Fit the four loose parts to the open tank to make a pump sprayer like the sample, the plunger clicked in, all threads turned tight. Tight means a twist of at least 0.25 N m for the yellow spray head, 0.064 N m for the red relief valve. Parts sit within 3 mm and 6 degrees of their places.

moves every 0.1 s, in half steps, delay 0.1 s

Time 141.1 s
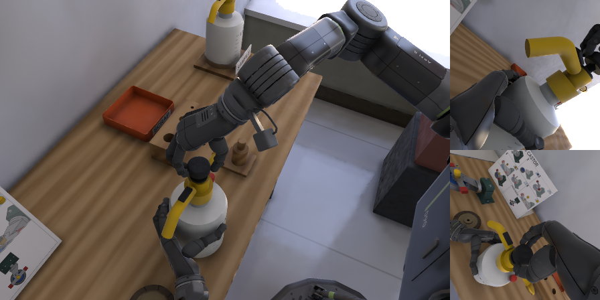C551 R500629350501600500401501489041t516519624i524574626m506576626r490543556l478542551e575592413 L498667347541500591591501459096t515521618i521382617m505382619r488383615l472392600e542672228

Rt499490500i500510500m500510500r500499505l500499504 Lt500508495l499489490
Rm500506500r500499504l500499504 Lt500505496l500495495
Rt500498500r500499507l501499506 Lt501502498i500500499m500499499
Rl500500503
R504494501t500498500i500502500m500501500r500499504l500500503 L501496498
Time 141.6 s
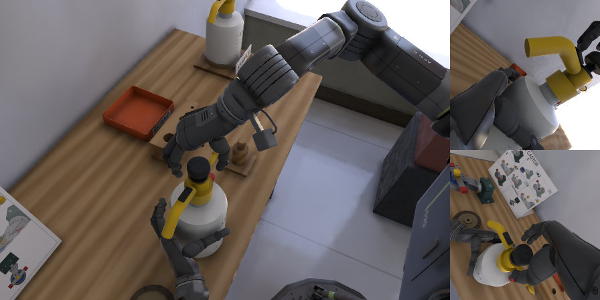C551 R499629351501600500401501489062t515508624i524585626m506586626r490541563l478540557e575592413 L498667347541500591591501459096t515530612i521376612m504376614r488375610l471380589e542672228

R504478501t500493500i500508500m500507500r500500502l500500502 L496494485
R507458502t500492500i500509500m500508500r500500501l501499502 L487490466
R521440511 L477486444
R543434522t500497500 L471482427
R565440535m500501500 L472478416
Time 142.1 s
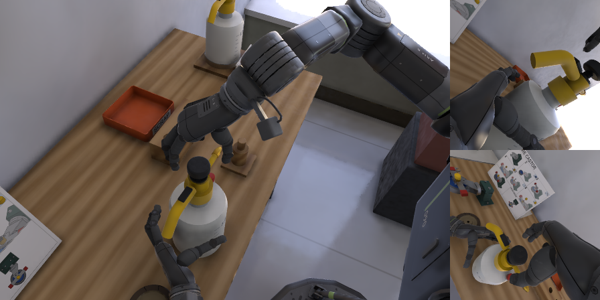C551 R502620352501600500401501489078t515500624i524594626m506593626r490540566l479539559e578587414 L494666338541500591591501459096t515530612i521377612m504376614r488375610l471380589e545670222

R581448541 L479472412
R583456542 L490470416e524468448
R577462540 L500470421
R562470531 L502474437
R545480521 L503482456
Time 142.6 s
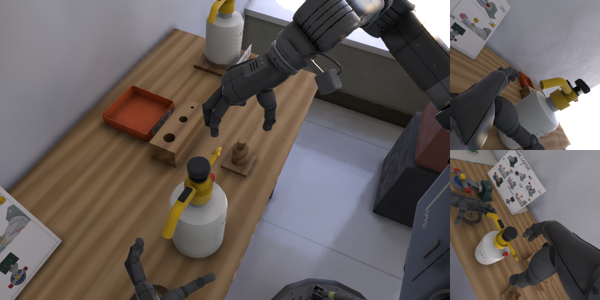C551 R521608362500600500401500489079t515499624i524594626m506594626r490540566l479539560e592583426 L490659316541500591591501459096t515530612i521377612m504376614r488375610l471380589e551662210

R524488512 L502488477
R508494506
L501498502
hold
hold
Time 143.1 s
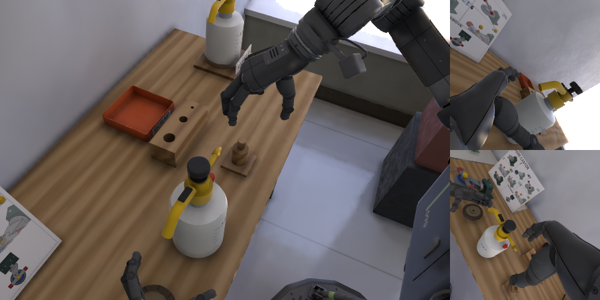C551 R525606364501600500401501489079t515499624i524594626m506594626r490540566l479539560e594583427 L490657312541500591591501459096t515530612i521377612m504376614r488375610l471380589e552662208

hold
hold
L503498503
hold
hold
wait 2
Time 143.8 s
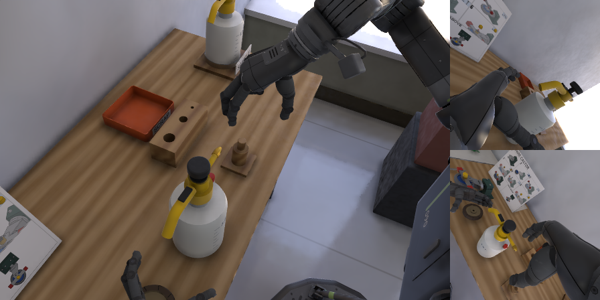C551 R525606364501600500401501489079t515499624i524594626m506594626r490540566l479539560e594583427 L490657312541500591591501459096t515530612i521377612m504376614r488375610l471380589e552662208

hold
hold
hold
hold
hold
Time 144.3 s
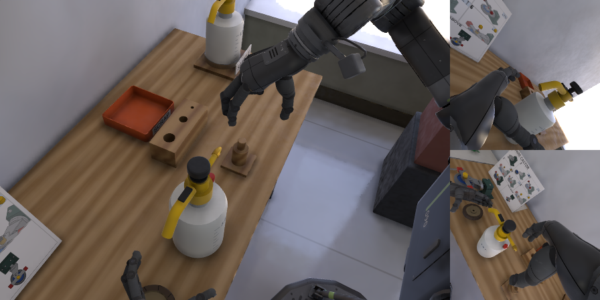C551 R525606364501600500401501489079t515499624i524594626m506594626r490540566l479539560e594583427 L490657312541500591591501459096t515530612i521377612m504376614r488375610l471380589e552662208

done
